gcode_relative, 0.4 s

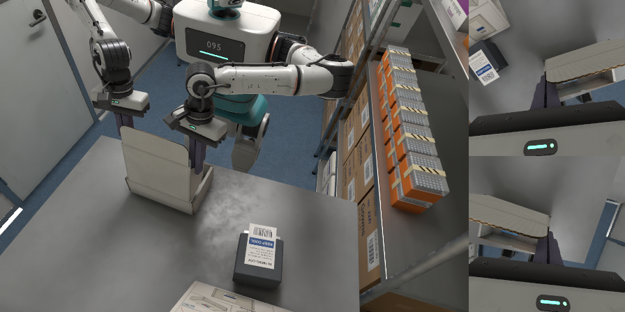R 507 -103 186, 15 0 -99, 18 -98 2, 2. L 506 112 186, 15 1 -99, -15 -99 -3, 2. Base. Camera 906 330 786, -62 -18 -77, -36 93 7

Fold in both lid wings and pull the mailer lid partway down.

T1 G91 G1 X-20.5 Y5.4 Z-12.4 A3.6 B-11.3 C-11.6 S0.0
T2 G91 G1 X-20.0 Y-5.3 Z-12.1 A-3.7 B-11.2 C11.5 S0.0
